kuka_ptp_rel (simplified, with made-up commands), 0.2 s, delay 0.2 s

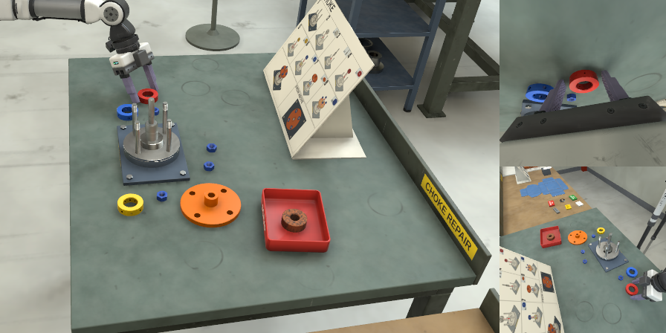R joints -78 76 91 106 91 71 31, 734 114 16, 23 -36 -91, 84 54 0, 68. Torso joints 663. Base. Camera 323 -1219 896, 39 68 -62, 90 -43 10

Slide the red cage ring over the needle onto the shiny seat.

PTP_REL {A1 0.03, A2 -0.03, A3 0.04, A4 -0.10, A5 -0.07, A6 0.02, A7 0.26}
GRIP(27.7)
